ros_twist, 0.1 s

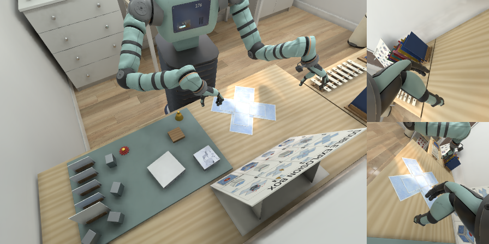R 480 -56 104, 0 0 -100, 20 98 0, 51, tips 13 6 105, 18 69 105, 3 71 105. L 552 415 102, 1 1 -100, -62 -78 -2, 70, tips 13 2 105, 18 -81 106, 4 -81 105. Base. Camera 992 -318 740, -58 15 -80, 33 94 -7

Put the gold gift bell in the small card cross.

right_twist: {linear: {x: -0.080, y: -0.237, z: 0.005}, angular: {x: -0.03, y: 0.00, z: 0.64}}
right_gripper: {position: 0.048}
right_thumb: {thumb_x: 0.000, thumb_y: 0.012, thumb_z: -0.006}
right_index: {index_x: 0.000, index_y: 0.000, index_z: 0.000}
right_middle: {middle_x: 0.000, middle_y: 0.000, middle_z: 0.000}
left_twist: {linear: {x: 0.000, y: 0.000, z: 0.000}, angular: {x: 0.00, y: 0.00, z: 0.00}}
left_gripper: {position: 0.070}
left_thumb: {thumb_x: 0.000, thumb_y: 0.000, thumb_z: 0.000}
left_index: {index_x: 0.000, index_y: 0.000, index_z: 0.000}
left_middle: {middle_x: 0.000, middle_y: 0.000, middle_z: 0.000}
cmd_vel: {linear: {x: 0.000, y: 0.000}, angular: {z: 0.00}}
